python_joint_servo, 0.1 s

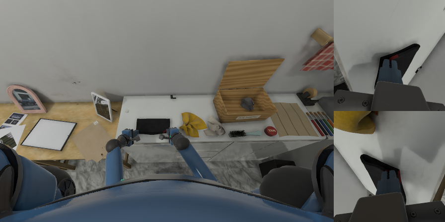R joints -31 -15 104 -5 -45 116, 443 -10 26, 63 31 -71, -74 -1 -67, 3. L joints 15 -22 109 33 -55 57, 434 206 27, 64 -30 -71, 74 1 67, 3. Torso joints 717. Base. Head 0 58. Camera 99 0 832, 53 0 -85, 0 -100 0
right.servo_j([-0.547, -0.259, 1.819, -0.087, -0.781, 2.024])
right.gripper.move(0.003)
left.servo_j([0.263, -0.375, 1.910, 0.584, -0.964, 1.001])
left.gripper.move(0.003)
torso.move(0.717)
base.move(0.000, 0.000, 0.000)
head.move(0.002, 1.011)

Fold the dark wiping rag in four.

right.servo_j([-0.547, -0.259, 1.819, -0.088, -0.780, 2.025])
right.gripper.move(0.014)
left.servo_j([0.265, -0.374, 1.908, 0.587, -0.965, 0.998])
left.gripper.move(0.014)
